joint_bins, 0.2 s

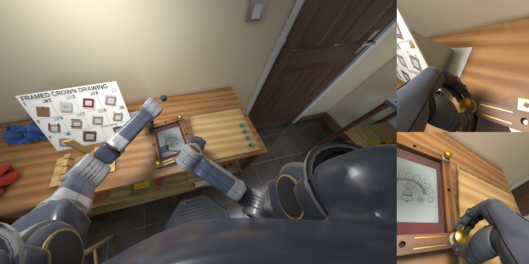R joints 14 3 -61 109 -33 -95 64, 379 -54 857, 1 1 -100, 91 -40 1, 18, tips 14 29 124, 24 62 125, 6 62 125, -10 43 56, -22 42 51. L joints 18 51 -69 68 9 -91 90, 594 158 856, 1 -1 -100, -67 -75 0, 19, tips 15 -29 125, 24 -62 126, 6 -63 126, -10 -41 65, -21 -39 59. Torso joints 620. Base. Head -13 57. Camera 102 -15 1467, 52 -12 -84, -22 -97 0

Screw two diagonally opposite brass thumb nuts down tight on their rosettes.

128 128 128 128 128 128 128 7 128 128 128 128 128 128 128 128 128 128 128 128 128 128 128 128 128 128 128 128 128 128 8 128 126 127 128 129 127 128 128 128 128 128 127 129 128 127 128 128 128 128 128 128
